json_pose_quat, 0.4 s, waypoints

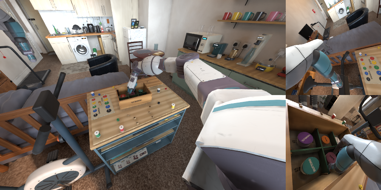R 749 -511 44, 18 3 -98, -32 95 -2, 27, tips 22 26 153, 22 89 154, 9 56 78. L 832 -41 491, 0 0 -100, -100 0 0, 119, tips 22 14 152, 30 -130 154, 6 -130 154. Camera 179 -62 621, 52 -56 -64, -73 -68 0
{"right": {"position": [0.749, -0.511, 0.044], "rotation": [0.092, -0.161, 0.983, 0.003], "gripper": 0.027, "thumb": [0.022, 0.026, 0.153], "index": [0.022, 0.089, 0.154], "middle": [0.009, 0.056, 0.078]}, "left": {"position": [0.832, -0.041, 0.491], "rotation": [0.001, -0.708, 0.707, -0.002], "gripper": 0.119, "thumb": [0.022, 0.014, 0.152], "index": [0.030, -0.130, 0.154], "middle": [0.006, -0.130, 0.154]}}

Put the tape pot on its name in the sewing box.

{"right": {"position": [0.749, -0.510, 0.041], "gripper": 0.011, "thumb": [0.022, 0.037, 0.151], "index": [0.024, 0.079, 0.152]}}
